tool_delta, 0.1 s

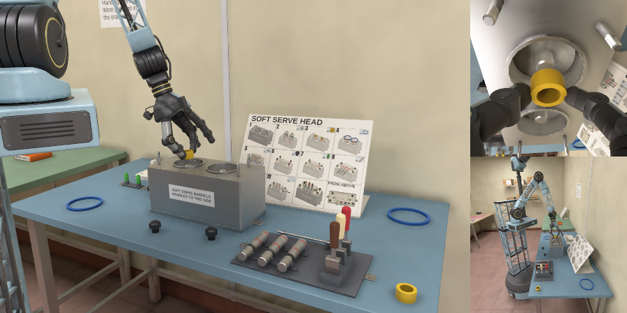R -155 287 1151, 34 94 -8, 48 -10 87, 31, tips 0 -29 175, 30 93 177, 0 26 178, -30 93 177. Base. Camera 486, -1 26 96, 100 3 0

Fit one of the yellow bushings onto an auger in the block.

R502500504500500500485t500509497i500500501m500486496r500500500
